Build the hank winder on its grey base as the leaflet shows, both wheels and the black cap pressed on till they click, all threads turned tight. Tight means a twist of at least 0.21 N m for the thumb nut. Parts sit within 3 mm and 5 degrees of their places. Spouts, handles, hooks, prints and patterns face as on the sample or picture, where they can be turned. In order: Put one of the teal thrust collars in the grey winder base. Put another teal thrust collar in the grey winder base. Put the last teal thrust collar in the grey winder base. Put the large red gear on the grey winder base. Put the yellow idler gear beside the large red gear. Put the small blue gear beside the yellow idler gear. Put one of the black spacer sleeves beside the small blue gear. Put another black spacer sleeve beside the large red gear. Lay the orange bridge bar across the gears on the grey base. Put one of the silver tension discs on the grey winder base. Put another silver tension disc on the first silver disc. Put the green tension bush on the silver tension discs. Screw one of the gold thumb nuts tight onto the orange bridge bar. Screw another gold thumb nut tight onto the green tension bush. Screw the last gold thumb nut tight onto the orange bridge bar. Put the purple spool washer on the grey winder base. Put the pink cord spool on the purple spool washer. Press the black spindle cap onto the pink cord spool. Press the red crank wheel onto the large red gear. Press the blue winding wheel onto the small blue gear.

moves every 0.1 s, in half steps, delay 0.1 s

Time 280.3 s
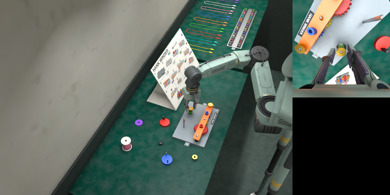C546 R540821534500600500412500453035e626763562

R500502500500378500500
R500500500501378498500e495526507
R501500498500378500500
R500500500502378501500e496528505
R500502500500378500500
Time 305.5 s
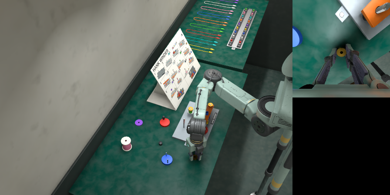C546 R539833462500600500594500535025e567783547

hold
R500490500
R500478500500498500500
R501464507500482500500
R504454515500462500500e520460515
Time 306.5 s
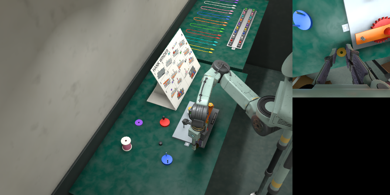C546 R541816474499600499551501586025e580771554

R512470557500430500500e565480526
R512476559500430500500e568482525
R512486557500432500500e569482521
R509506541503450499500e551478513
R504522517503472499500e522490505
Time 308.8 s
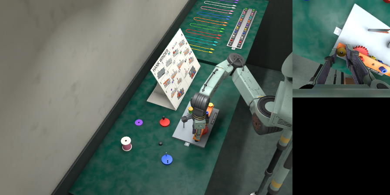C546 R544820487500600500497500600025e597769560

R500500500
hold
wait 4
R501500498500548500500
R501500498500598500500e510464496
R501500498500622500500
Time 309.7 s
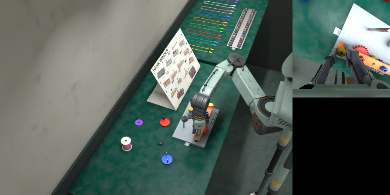C546 R544820487500600500520500598025e598766560

R501500498500620500500e515446491
R503500499500622500500
R503500499500624500500e516444487
R503500499500624500500e506480496
R503500499500624500500
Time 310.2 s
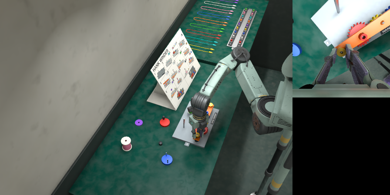C546 R544821487499600500596500528025e601755557

R503498499498626499500e499506502
R503498499498626499500
R503498497500622500500e500506504
R503498497500624500500
R503498497500624500500e498508504
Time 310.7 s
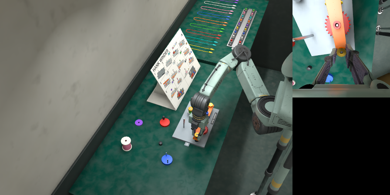C546 R544821487500600501568501426025e601754557

R503498497500622500500e499504502
R503498497500624500500e497510503
R502498496500622500500e500498500
R502498496500622500500e499502502
R502498496500622500500e502496501
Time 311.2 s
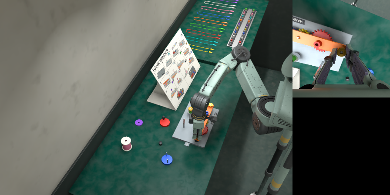C546 R544821488500600501465501406025e600755557

R502498496500624500500e498500499
R502498496500626500500e501496498
R502498496500624500500e500500500
R502498496500614500500
R500498496500574500500
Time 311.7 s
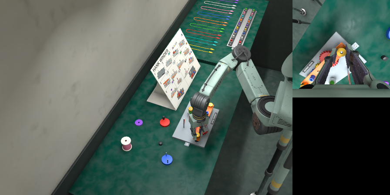C546 R544821487501600500401501489025e601754557

hold
hold
hold
R499498497499500502510
R499500497499492502500
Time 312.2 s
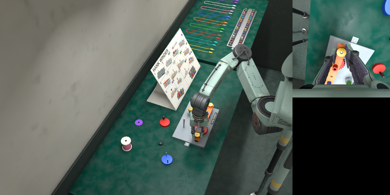C546 R544821487500600500401500512025e601752557

R498500499500450500500
R500500500500404500500
R499500502500382500500
R500500500500378500500e486550512
R500500500500380500500
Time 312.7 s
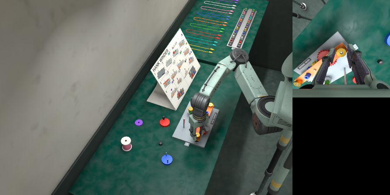C546 R544821487500600500420500440035e599762559

R500500500500376500500
R500500500500378500500e486542503
R500500500502378501500
R500500500502378501500e487528499
R500500500501376498500e496504500
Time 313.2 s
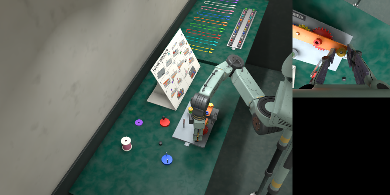C546 R544821487500600500528500404035e595773560

R500500500500378500500e498504499
R500500500500376500500e502498501
R500500500500376500500e502498501
R500500500500378500500e496506498
R501500498500378500500e502496501
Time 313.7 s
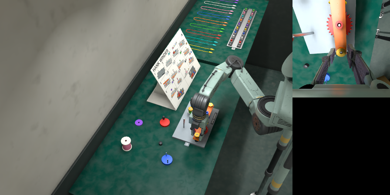C546 R544821487500600500595500470035e595774560

R500500500500378500500e500500500
R499500502500378500500e502500501
R498500499500378500500e503500503
R500500500500376500500e499508502
R501500498500376500500e502494501
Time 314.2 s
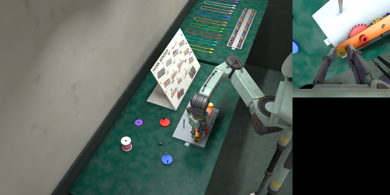C546 R544821487500600500570500571035e595774560

R500500500500378500500e500500500
R500500500500378500500e501504503
R500500500500376500500e500500500
R500500500500380500465e501504503
R500500500500408500500
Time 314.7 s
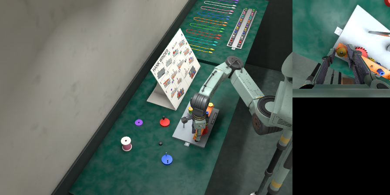C546 R544821487500600500469500595035e595774560

R500500500500446500500
R500500500500474500500
hold
hold
hold
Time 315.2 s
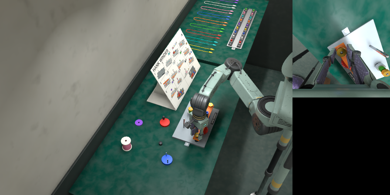C546 R544821487500600500446500584026e594777560

hold
hold
R500500500500550500500e508478501
R500500500500600500500
R500500500500624500500e514454497
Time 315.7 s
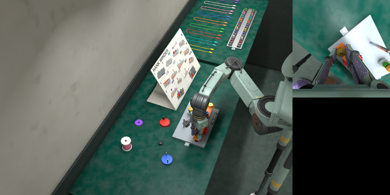C546 R544821487500600500477500597025e595773560

R500500500500626500500
R500500500500626500500e517450496
R502500501500624500500
R502500501500628500500e517448492
R502500501500626500500
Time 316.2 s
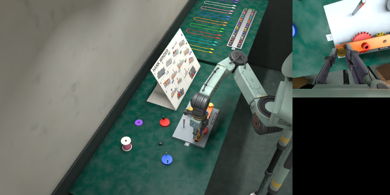C546 R544821487499600500578501563025e599761559

R503500499500626500500e513442484
R503500499500624500500e505476493
R503500499500626500500
R503500499498624499500e500502500
R503500499498626499500e499500497
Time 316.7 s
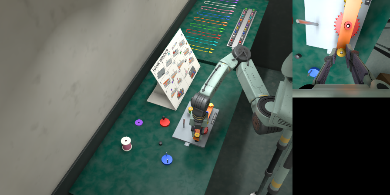C546 R544821488499600500591501457025e601754557

R501500498500626500500e494514504
R501498498500626500500
R501498498498624499500e499504502
R501498498500624500500e500498500
R501498498500624500500e497506501
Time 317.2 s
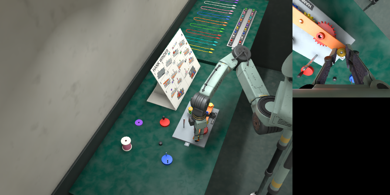C546 R544821488500600501500501400025e601754557

R501498498499624502500
R499498497500626500500e499502502
R499498497500628500500e496512505
R499498497499626502500e498510504
R499498497499624502500
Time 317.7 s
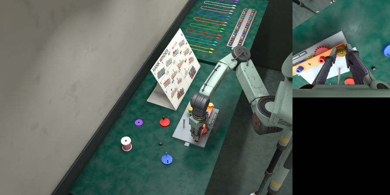C546 R544821487501600500410501456025e600755557

R498498499499618502500
R498498499499574502500
R498498499500530500500
hold
hold
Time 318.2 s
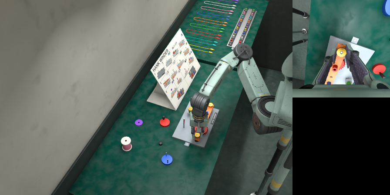C546 R544821487501600500401501512025e602750556

R498500499499500502510
R500500500499492502500
R500500500500450500500
R500500500500406500500e489538511
R498500499500382500500
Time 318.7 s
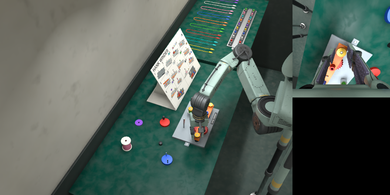C546 R544821487500600500402500479035e601754557

R499500502500378500500
R500500500500376500500e486548512
R500500500500376500500
R500500500502380501500
R500502500502380501500e487542505
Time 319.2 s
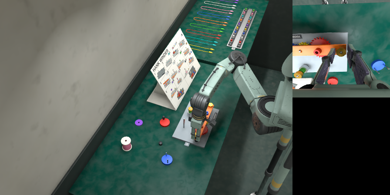C546 R544821487500600500475500403035e597767560

R500500500500378500500
R500500500500378500500e490536502
R500500500500376500500e498504499
R500500500502380501500e500496500
R500500500502378501500e498500499
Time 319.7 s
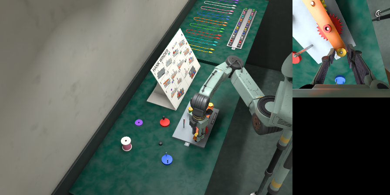C546 R544821487500600500574500433035e596773560

R500502500500378500500e502502501
R500500500500380500500e498508499
R500498500500378500500e504496502
R500500500500376500500e502500501
R500500500500376500500e500502500
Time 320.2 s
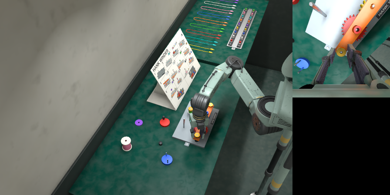C546 R544821487500600500594500535035e596773560

R500500500500378500500e502498501
R500500500500380500500e496506498
R500500500500378500500e502496501
R500500500500378500500e502498501
R500498500500376500500e496512500
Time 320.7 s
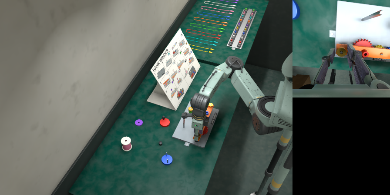C546 R544821487500600500512500599035e596773560

R501500498500384500465
R500502500500410500500e493528501
R500502500500446500500
R500500500500474500500
hold
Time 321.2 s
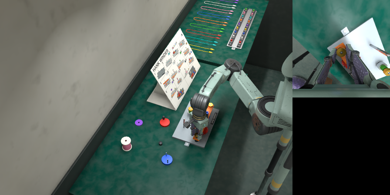C546 R544821487500600500447500585026e594779560

hold
hold
hold
R500498500500550500500
R500498500500600500500e511466500
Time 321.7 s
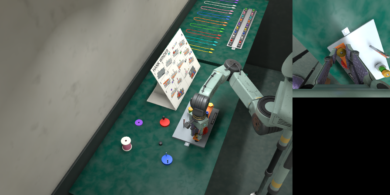C546 R544821487500600499467501594025e594778560

R500498500500624500500
R500498500500624500500e514450497
R502498501500626500500
R502498501500626500500e515452496
R502498501501624498500
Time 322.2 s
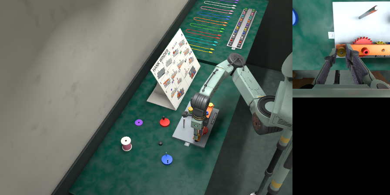C546 R544821487499600500561501579025e598767560

R502498501501626498500e514448493
R502498501500626500500
R503498499500626500500e513444486
R503498499500626500500e506470492
R503498499500626500500
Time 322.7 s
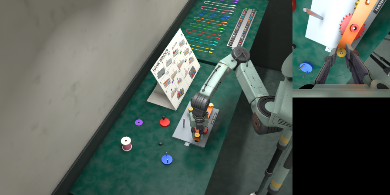C546 R544821488499600500598501478025e601755558

R501498498500624500500e496500498
R501498498500624500500e498498499
R501498498498626499500e497508501
R501498498498626499500e501496498
R501498498500626500500e499504502
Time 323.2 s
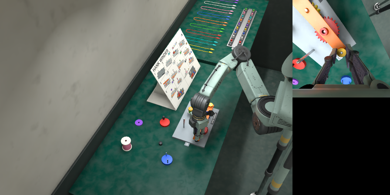C546 R544821488500600501522501402025e601754557

R501498498500624500500e500498500
R501498498500626500500e499504502
R501498498500626500500e501494498
R499498497500626500500e498508504
R498498499500628500500
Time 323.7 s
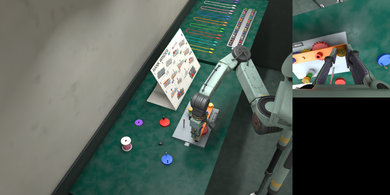C546 R544821487501600500422501438025e601755557

R498496499500624500500e502500501
R498496499500616500500e501496498
R500496500500576500500
R500496500500532500500
hold
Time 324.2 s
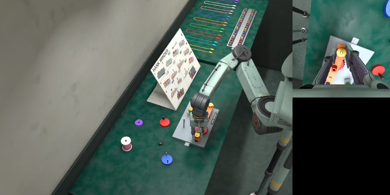C546 R544821487500600500401501511025e601754557

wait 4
R499492502
hold
hold
R500500500
hold
hold
hold
R499496502500500500510
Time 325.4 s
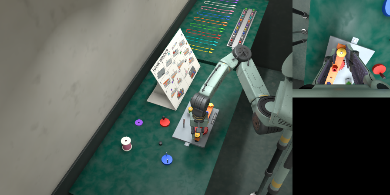C546 R544821487500600499401501511025e601754557

R499494502500492500500
R499494502502452501500
R502496501500406500500
R500502500500384500500e486548512
R500502500500380500500
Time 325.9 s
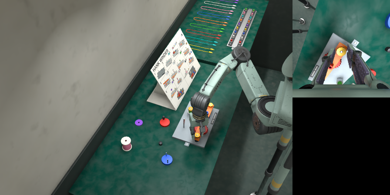C546 R544821488500600500405500468035e600760559

R501500498500378500500
R501500498500376500500e485544504
R500500500500376500500
R500500500500376500500
R500500500500378500500e490532502
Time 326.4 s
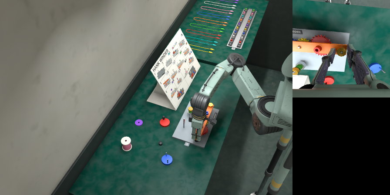C546 R544821488500600500485500401035e596773560

R500500500502378501500e498498499
R500500500502376501500e498498499
R500500500500376500500e503490499
R498500499500380500500e502496501
R500500500500378500500e498502499
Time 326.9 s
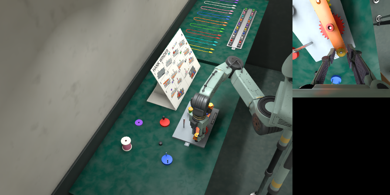C546 R544821488500600500581500441035e596773560

R500500500500378500500e502500501
R500500500500380500500e498504499
R500500500500378500500e502498501
R500500500500378500500e500502500
R499500502500376500500e498506499
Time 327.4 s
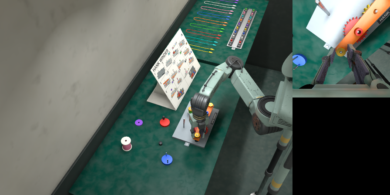C546 R544821488500600500589500545035e596773560

R500500500500378500500e502498501
R500500500500380500500e500500500
R500500500500380500500e502496501
R501500498500376500500e500498500
R500500500500382500465e499508502
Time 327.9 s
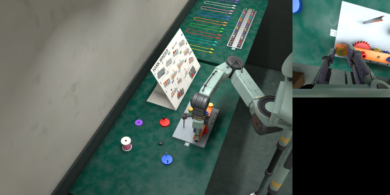C546 R544821488500600500501500600035e596773560

R500500500500410500500
R500500500500442500500
R500500500500474500500
hold
hold
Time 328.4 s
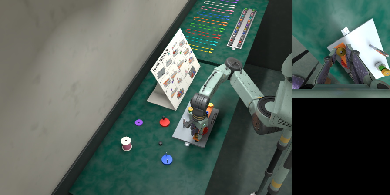C546 R544821487500600500446500584026e595777560

hold
hold
hold
hold
R500502500
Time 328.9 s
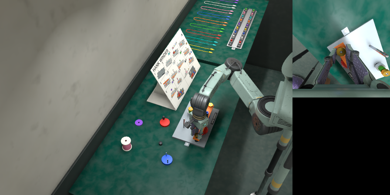C546 R544821487500600500446500584025e595777560

R500504500
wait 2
R500504500500550500500e506484501
R500504500500600500500
R500504500500624500500e515458500
R499504502500626500500
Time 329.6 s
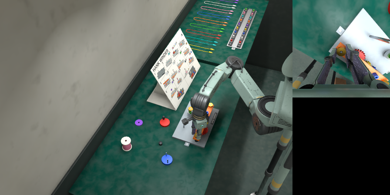C546 R544821487500600500509500600025e596772560

R499504502500626500500e515452496
R499504502500628500500
R499504502500628500500e515450491
R499502502500626500500
R499502502500626500500e514446487
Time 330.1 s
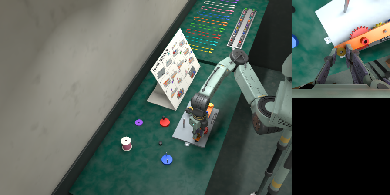C546 R544821487500600500590500544025e600760559

R499502502500626500500e508468492
R499502502500626500500e504484495
R499502502500628500500e500500500
R499502502500628500500e501496498
R501502503500626500500e500502500
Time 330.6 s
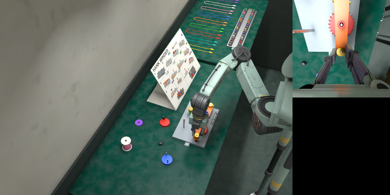C546 R544821487500600500580500439025e601755557

R501502503500630500500e503498499
R501502503500628500500e500502500
R501502503500626500500e501496498
R502502501500626500500e500502500
R502502501500628500500e502500501
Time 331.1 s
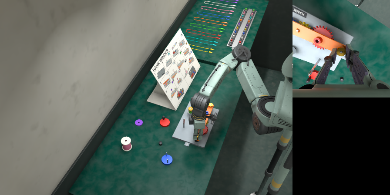C546 R544821487500600500480500402025e601754557

R502502501500628500500e498510504
R502502501500626500500
R502502501500626500500e501506503
R502502501500628500500
R500502500500618500500
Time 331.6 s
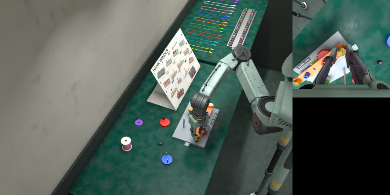C546 R544821488500600500403500477025e601754557

R500502500500578500500
hold
hold
R500502500500500500500
hold
